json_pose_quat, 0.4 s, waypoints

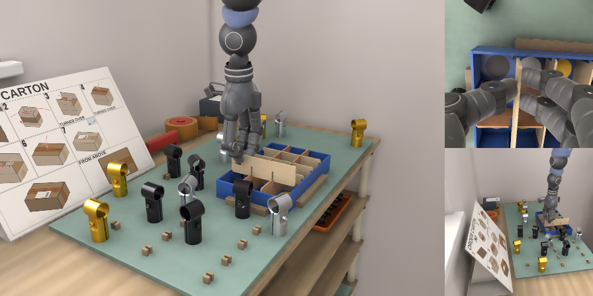R 270 -787 106, -7 -1 -100, -99 -13 8, 0, tips 0 -11 176, 15 9 177, -15 8 177. Base. Camera 949 -264 470, -70 -60 -38, -65 76 -1
{"arm": {"position": [0.270, -0.787, 0.106], "rotation": [0.029, 0.752, -0.659, -0.024], "gripper": 0.000, "thumb": [0.000, -0.011, 0.176], "index": [0.015, 0.009, 0.177], "middle": [-0.015, 0.008, 0.177]}, "base": [0.000, 0.000, 0.000]}

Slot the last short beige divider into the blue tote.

{"arm": {"position": [0.270, -0.786, 0.095], "rotation": [0.029, 0.751, -0.659, -0.025], "thumb": [0.000, 0.012, 0.163], "index": [0.015, -0.009, 0.168], "middle": [-0.015, -0.010, 0.168]}}
